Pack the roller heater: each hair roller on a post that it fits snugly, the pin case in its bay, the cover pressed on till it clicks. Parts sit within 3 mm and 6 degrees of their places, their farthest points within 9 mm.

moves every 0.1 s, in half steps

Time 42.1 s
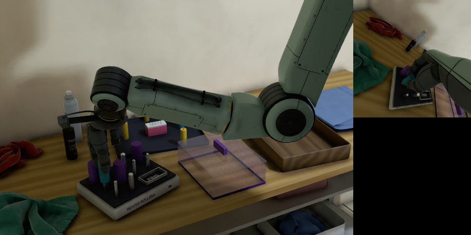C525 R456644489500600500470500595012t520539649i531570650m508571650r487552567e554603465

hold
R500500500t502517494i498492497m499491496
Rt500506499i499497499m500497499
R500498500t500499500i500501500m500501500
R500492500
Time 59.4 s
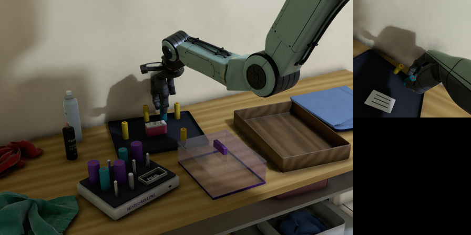C525 R487658597500600500470500595015t520537649i531570650m508573650r487548580e553596502

Rt500504499i499497499m500498499
Rt501513496i498494497m500495497r500500497
R500496500t502521493i498492496m499492496r500500496
R500472500t502523492i498490496m499490496
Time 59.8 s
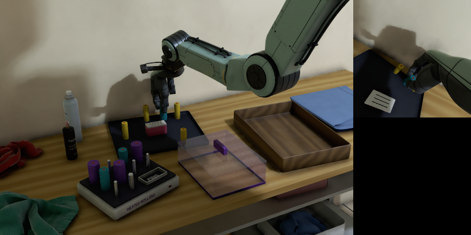C525 R487658597500600500470501595012t520540648i531569650m508573650r487548577e553596502

R500444500i498489496m499489495r500500496
R500418496
R499404488r500500497
R492414459i498489496r500501497
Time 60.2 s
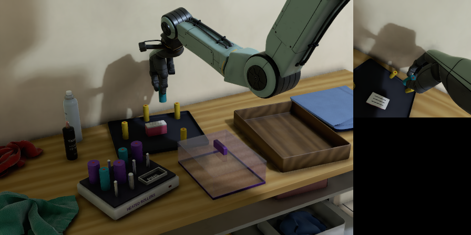C525 R487642596500600500470500595011t520540648i531568650m507573649r487548573e554596502

R486436427
R486460405r500501497
R484478397
R483490393r500501497
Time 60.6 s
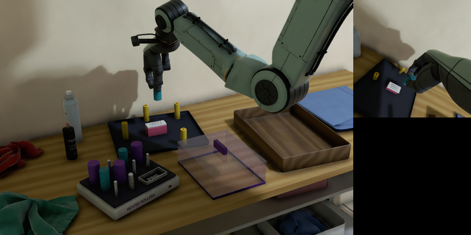C525 R484631574500600501470499595011t520540648i531568650m507573649r487550570e556600492

R483496393
R483500393
R483502393r500501499
R483502391
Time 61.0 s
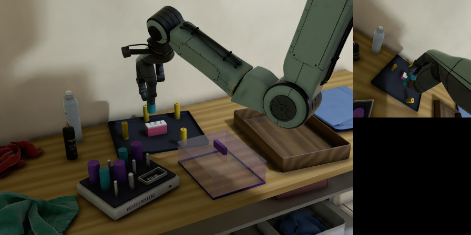C525 R481631554500600501470499595011t520540648i531568650m507573649r487551568e561604480

R483502391
R483502393
R483502393
R483502393
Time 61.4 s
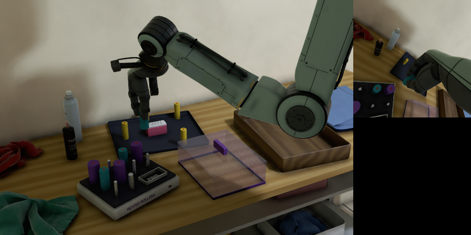C525 R477631527500600501470499595011t520540648i531568650m507573649r487551567e565605473

R483502391
R483500391
R483502393
R483506393
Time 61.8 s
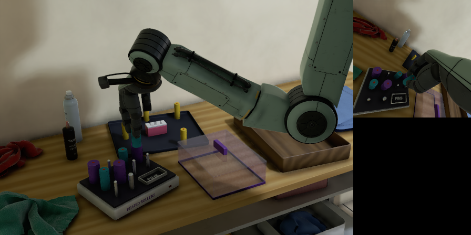C525 R474631507500600501470499595011t520540648i531568650m507573649r487551567e567606468

R482510397
R487516417t500520493
R491520443
R496514472
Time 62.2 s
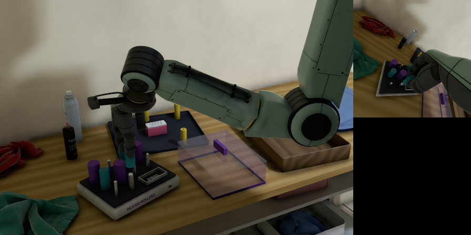C525 R471635488500600501470500595011t519540648i531568650m507573649r487551567e566606465

hold
hold
hold
R498514502
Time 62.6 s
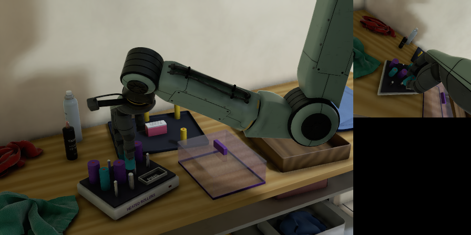C525 R471635488500600500470500595011t519540648i531568650m507573649r487551567e566606465

R496528504
R498530502
R500526500
R500526498
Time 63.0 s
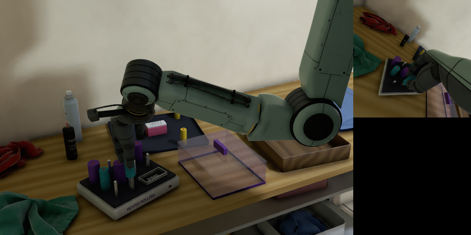C525 R471641488500600500470500595011t519540648i531568649m507573649r487551567e567606465

R500528498
R500522498
hold
hold
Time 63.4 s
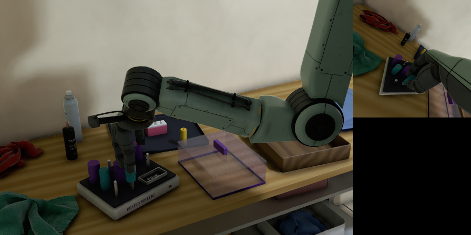C525 R471644488500600500470500595011t519540648i531568649m507573649r487551567e567606465

hold
Rt501516495i498492497m500491497
R500502500t500505499i499497499m500497499
R500500500t500499500i500501500m500501500
R500494500
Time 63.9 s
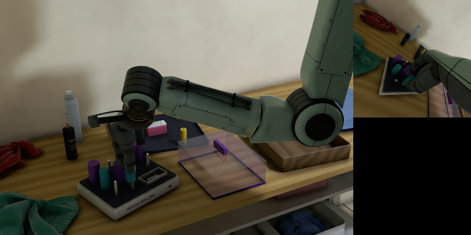C525 R471644488500600500470500595014t519538648i531569650m507574649r487551567e567606465

R500472500i500501500m500501500
R500452500t500500499m500501500
R500462500t500498500i500503500m500502500
R500486500t500496500i500506500m500503500r500499503
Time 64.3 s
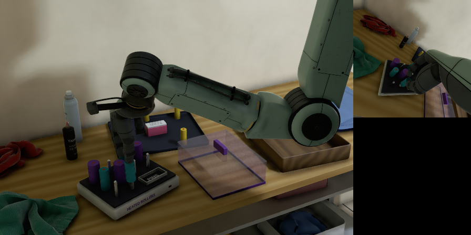C525 R471637488500600500470500595017t519537648i531571650m507576650r487551567e566606465

Rt500497501i500507500r500497507
Rm501501500r500498509
Rt500501500i500498500m501499500r500498510
R504502504t500505500i500496500m501496500r500500506
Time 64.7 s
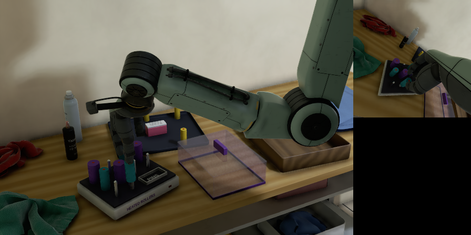C525 R471637488500600500470500595022t519535649i531576650m508577649r487549577e565606465

R505502510t500506500m500496500
R504502508i500495500m500496500
R500504502t500504500i500496500m500495500
Rt500504500i500495500
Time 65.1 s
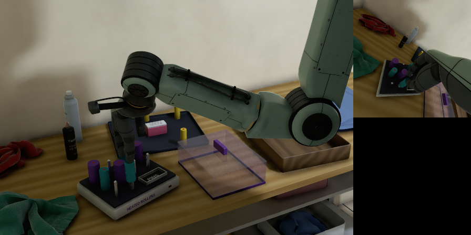C525 R471637489500600500470500595010t519541649i531569650m508571650r487549580e566606465

R500502500t500504500i500495500m500495500
R500502500t500504500i500495500m500495500
Rt500504500i499495500m500495500
R500502500t500504500i499496500m500495500
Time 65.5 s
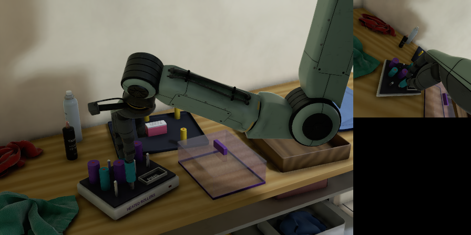C525 R471638489500600500470500595000t519546649i531564650m508565650r487549580e566606465

R500506500t500505500m500496500
R502516500t500502499m500499499
R502526500t501510497i499495498m499496498r500500498
R504534500t502518493i498491496m499492496r500500496
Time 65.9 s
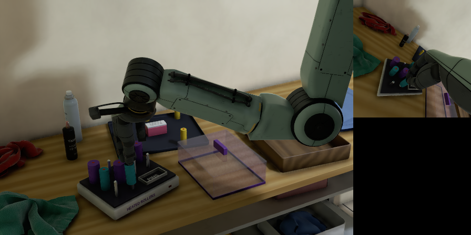C525 R471641489500600500470500595000t520550648i530562650m508562649r487549579e567606465

R504538500t502522491i497489495m499489495
R504540500r500500496
R502538500r500500497
R504532500t503518492i498490496m498492496r500500497
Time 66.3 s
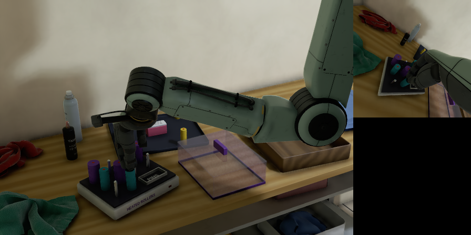C525 R471645489499600500470500595000t519553647i530562650m508561649r487549574e569606465

Rt502513495i499491497m499494497r500501497
R502532502t502511496i499491497r500501497
Rt502511496
R502528502i498493497r500501498
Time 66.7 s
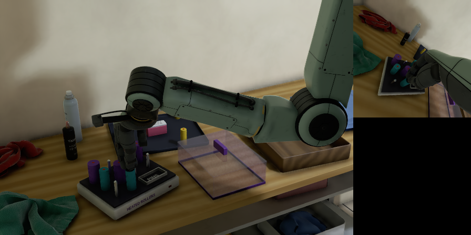C525 R472645489499600499470500595000t519553647i531561650m508561649r487550571e569606465

R502504502t501504498i499499498m500500499r500500501
R505480510t500490501i501510501m500511501r500499506
R521466543t499480502i501516501m500513501
R539464577t499480502i501513501m500517502r500499507
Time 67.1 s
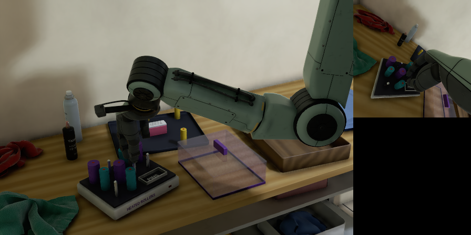C525 R473641493500600500470501595005t520545648i532569650m508569649r487549575e570606466

R550478593i499511500r500500505
R548492597t500495500m500507500r500500503
R548500599
R548500599
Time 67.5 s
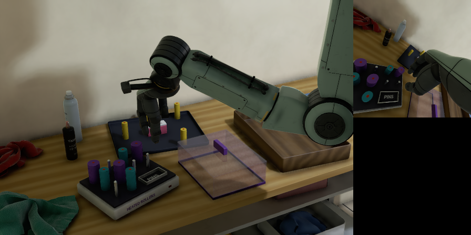C525 R485638517500600499470501595029t519532649i531580650m508581650r487549580e577607467

R550502597
R548504597
R548510597
R548516597
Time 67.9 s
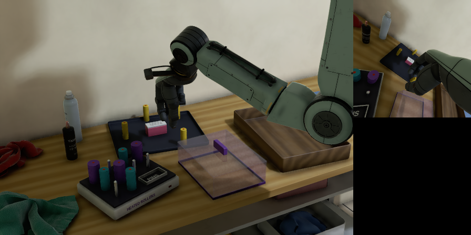C525 R496640539500600499470501595029t519532649i531580650m508581650r487549580e579607468

R544530593
R541544583
R527550554
R512550527
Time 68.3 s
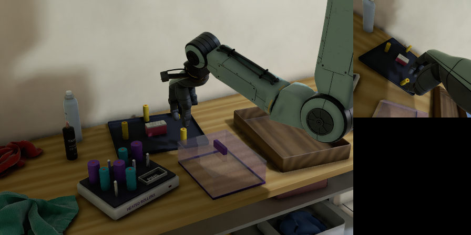C525 R503649554500600499470501595029t519532649i531580650m508581650r487549580e578607469

R504532508
hold
hold
R498514502t500502500i500497499m500499500
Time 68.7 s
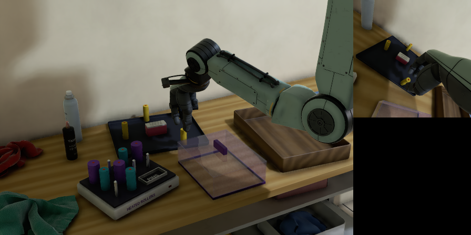C525 R503652554500600500470500595029t519532649i531580650m508581650r487549580e579607469

R498528502t500505500i500494499m500495500
R498530500t500505500i500494500
R500526500t500505500m500495500
R500516500t500504500i500496500m500495500
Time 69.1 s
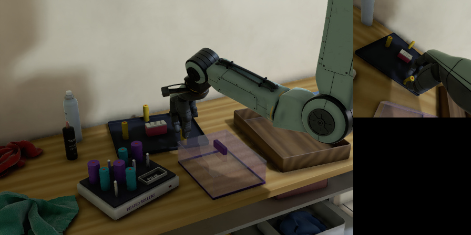C525 R503658554500600500470501595018t519537649i531574650m508575650r487549580e579607469

R500506500t500504500i500495500m500495500
Rt500504500i500495500m500495500
Rt500504500i500495500m500495500
Rt500499500i500494500m500499500
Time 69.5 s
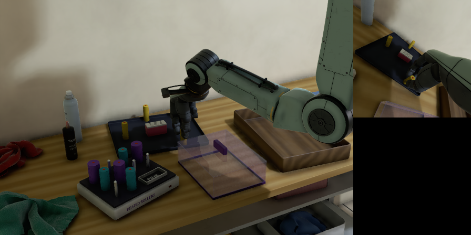C525 R503659555500600500470500595010t520540649i531568650m508571650r487549580e579607469

Rt500499500i500494500m500501500
R500496500t500502499i500499499m500499499
R500476500t501511497i499498498m500495498r500500499
R500450500t502515496i499497498m500493498r500500496
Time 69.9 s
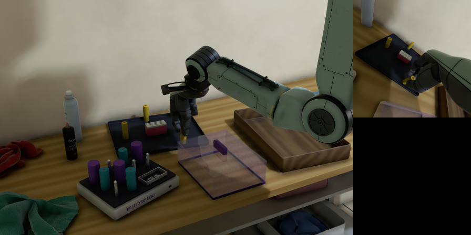C525 R503655554500600500470500595008t519541648i531567650m508570650r487549579e579607469

R500424498t501512497m500495498
R494410494t501512496i499494498m499493497r500500496
R475414476t501513496i498493498m499492497r500500497
R455432455t502515495i498492497m499491496r500500497
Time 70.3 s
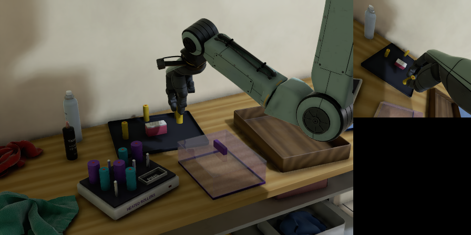C525 R500637551500600500470500595006t520543648i531566650m508570650r487549574e576607471

R442456438t502517495m500490496r500500497
R432474428t502519493i498491496m500490495r500501497
R430486426r500501497
R430494426r500501497
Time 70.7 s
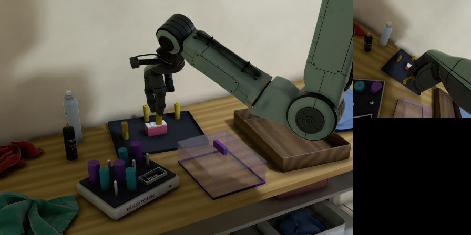C525 R487632537500600501470500595005t520543648i531566649m508569650r487550571e571606472

R430498426i498492497r500501497
R430500426
R430500428
R432502428r500501499
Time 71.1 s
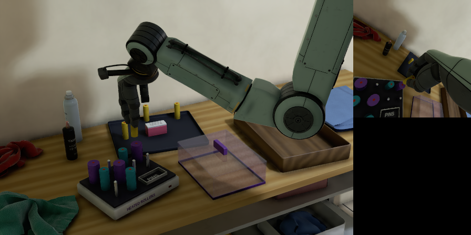C525 R472632521501600501470500596005t520543648i531566649m508570650r487551568e563605471

R432504426
R434508430
R449514447
R466518464
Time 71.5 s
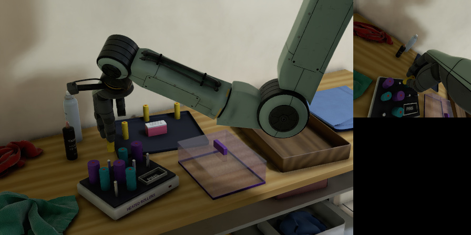C525 R458634505501600500470500595005t520543648i531566649m508570650r487551567e553603469

R485512483
R496502496
hold
hold
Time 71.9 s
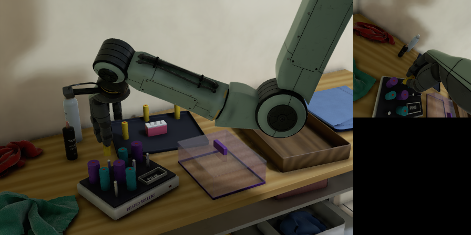C525 R457635504500600500470500595005t520543648i531566649m508570650r487551567e552602469

R502516506
R501528510
R502530508
R502526502
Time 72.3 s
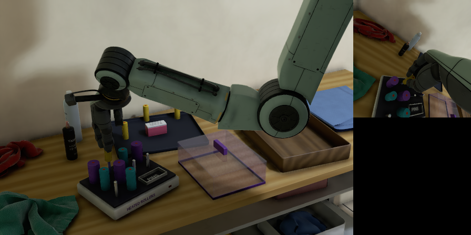C525 R457640505500600500470500595005t520543648i531566649m508570650r487551567e553603469

R500526498
R498528494
R498520496
hold
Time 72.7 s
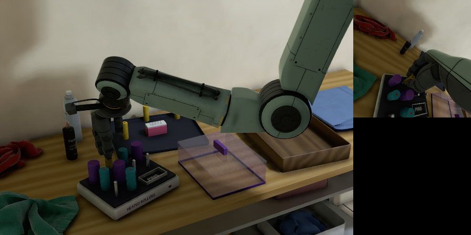C525 R456644504500600500470500595005t520543648i531566649m508570649r487551567e554603469

hold
hold
Rt501514496i498494498m499492497
R500500500t500505499i499498499m500497499
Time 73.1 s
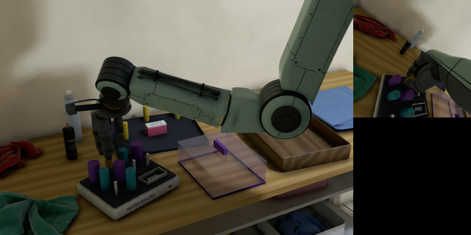C525 R457644504500600500470500595006t520543648i531566650m508570649r487551567e554603469

R500498500t500499500i500501500m500501500
R500492500
R500470500i500501500m500501500
R500450500t500500499m500501500
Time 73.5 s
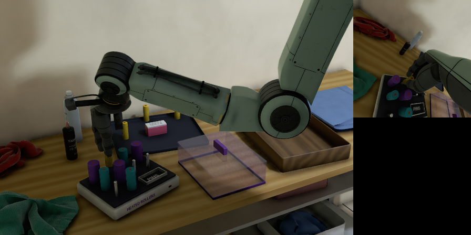C525 R456640504500600500470500595010t520541648i531568650m508572650r487551567e553603469

R500462500t500498499i500503499m500503499
Rt500496500i500507500m500504500r500499503
Rr500499506
R498500502r500499506
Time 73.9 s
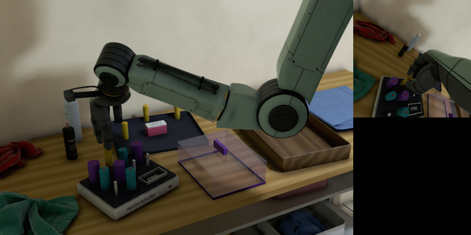C525 R457637504500600500470500595018t520538648i531574650m508575650r487550571e552603469

Rt500500501i500499500m500499500r500498510
R502500508t500504501i500496500m500495500
R503502514
R503504512t500505500i500496500m500495500
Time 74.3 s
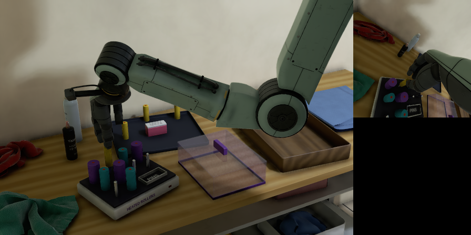C525 R457637506500600500470500595011t520541649i531571650m508571650r487548580e552602469

R502504504t500505500i500496500m500495500
R500504500t500505500i500496500m500495500
Rt500505500i500495500m500495500
R500504500t500505500i500495500m500495500
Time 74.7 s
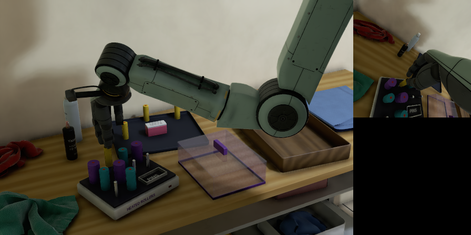C525 R457638506500600500470500595000t520546649i531566650m508565650r487548580e553603469

R500506500t500505500i500495500m500496500
R500516498t500503499i499499500m500499500
R498526496t501507497i499498499m500498498r500500498
R500534496t502514494i498495497m499494496r500500496
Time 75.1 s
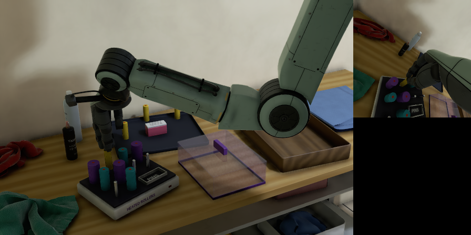C525 R457641506500600500470500595000t519549648i530563650m508563649r487549579e553603469

R502538496t503518492i498493496m499492495
R502538500r500500496
R500536502t502517493r500500497
R500528502r500500497
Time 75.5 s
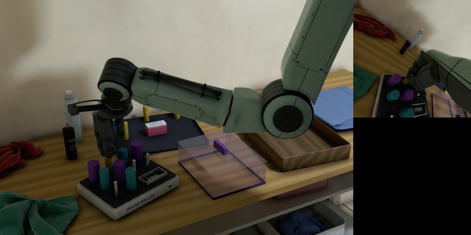C525 R457645505500600500470500595000t519551647i530563648m508561648r487549574e554603469

Rr500500497
Rr500501497
Rr500501497
R498524504t503516494m500495498r500500497
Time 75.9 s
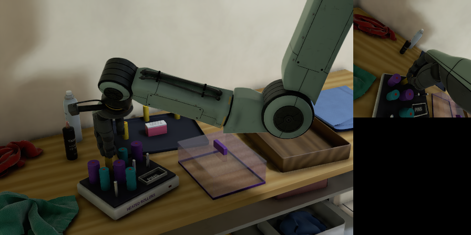C525 R457645505500600500470500595000t519551647i530563649m508561648r487550570e554603469

R498504504t502507497i500499499m500501499r500499501
R497482510t501492501i501509501m501512502r500499506
R500466540t500481502i501515502m500513501r500499509
R504460572t500480502i501515502m500514502
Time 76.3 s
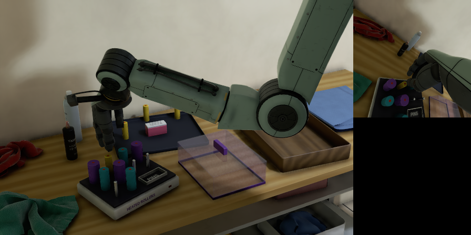C525 R457641511500600500470500595013t520541648i531574650m508572649r487548577e553603470

R509474589t500486501i500510501m500511501r500500505
R506490597t500495500
R504498598
R506500597
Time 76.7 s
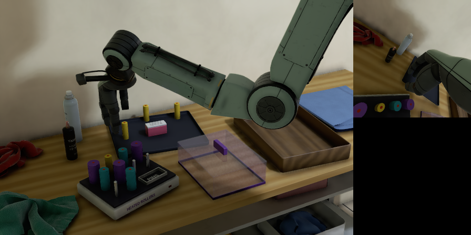C525 R458639529501600499470501595029t520532649i531580650m508580650r487548580e550601476

R506500597
R506504599
R506510597
R504518594
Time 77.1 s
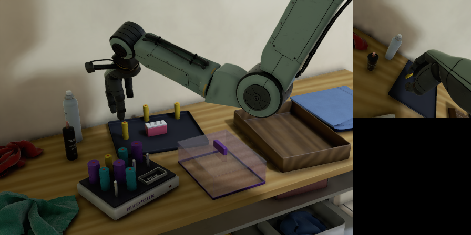C525 R459640551501600499470501595030t520532649i531580650m508581650r487548580e547599485

R505534586
R505548574
R503550546
R501544520
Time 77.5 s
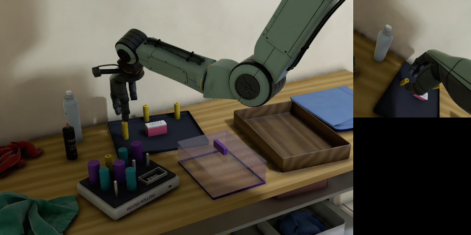C525 R460650567501600499470501595030t520532649i531580650m508581650r487548580e544596492

R500526504
R500510498
hold
hold
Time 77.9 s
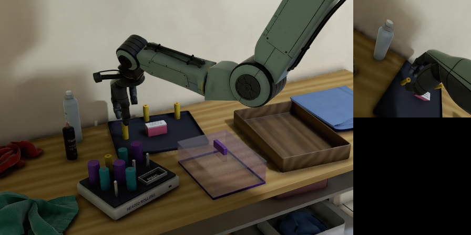C525 R460652567500600500470500595030t520532649i531580650m508581650r487548580e544596492

R498512500t500502500i500497500m500498500
R498526500t500506500i500493500m500495500
R498530500
R500528500t500505500i500493499m500495500
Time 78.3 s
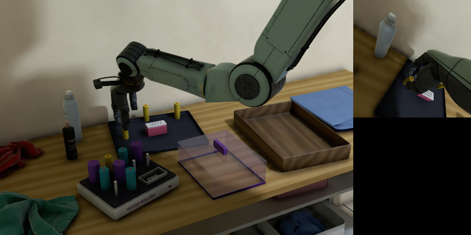C525 R460657567500600500470501595020t520536649i531575651m508577650r487548580e544596492

R500516500t500504500i500493499m500495500
Rt500504500i500494500m500495500
Rt500504500i500495500m500495500
Rt500504500i500495500m500495500
